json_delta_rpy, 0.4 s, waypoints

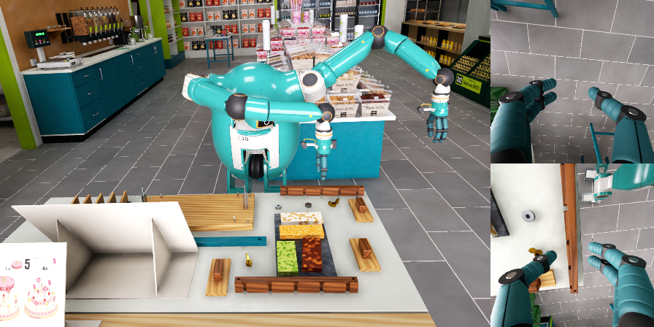R 286 256 94, -5 0 -100, -100 5 5, 47, tips 0 -32 145, 12 32 146, -12 32 146. L 115 725 162, -1 2 -100, -100 -4 1, 48, tips 0 33 145, 12 -32 146, -12 -32 146. Base. Camera 1541 59 696, -91 -7 -40, -5 100 -5

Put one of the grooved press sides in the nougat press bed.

{"right": {"position": {"x": -0.7, "y": -0.1, "z": -6.5}, "grip": 0.37, "thumb": {"thumb_x": 0.0, "thumb_y": 1.0, "thumb_z": 0.0}, "index": {"index_x": 0.0, "index_y": -1.0, "index_z": 0.0}, "middle": {"middle_x": 0.0, "middle_y": -1.0, "middle_z": 0.0}}, "left": {"position": {"x": -0.6, "y": -0.1, "z": 0.2}, "thumb": {"thumb_x": 0.0, "thumb_y": 0.3, "thumb_z": 0.0}, "index": {"index_x": 0.0, "index_y": -0.4, "index_z": -0.2}, "middle": {"middle_x": 0.0, "middle_y": -0.4, "middle_z": -0.2}}}
